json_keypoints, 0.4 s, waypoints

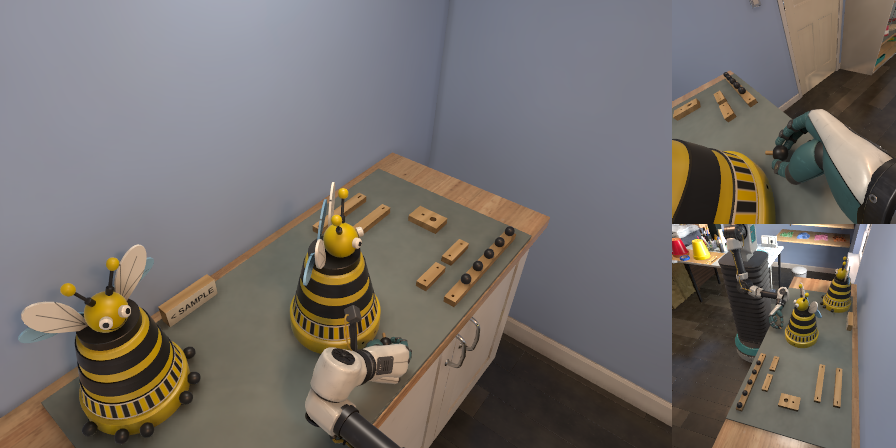R 401 -533 56, 49 -60 -63, -81 -58 -9, 20, tips 15 28 124, 24 62 125, 6 63 125, -10 43 56, -22 41 51. Base. Camera 55 41 928, 50 -59 -63, -77 -64 -1
{"arm": {"points": [341.5, -461.0, 131.8, 416.8, -521.3, 57.8, 384.5, -544.2, 54.3], "thumb": [14.6, 27.9, 124.4], "index": [23.8, 62.3, 125.2], "middle": [6.3, 63.1, 125.4], "ring": [-10.3, 43.0, 55.9], "little": [-22.3, 41.4, 50.9]}, "base": [0.0, 0.0, 0.000]}

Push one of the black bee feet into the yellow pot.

{"arm": {"points": [396.0, -369.7, 122.3, 452.5, -439.5, 41.7, 430.5, -452.6, 41.7], "thumb": [15.7, 36.9, 122.4], "index": [22.6, 58.5, 124.3], "middle": [6.2, 58.3, 124.0], "ring": [-10.4, 43.2, 55.7], "little": [-21.9, 41.4, 50.8]}, "base": [0.4, 0.6, -0.001]}
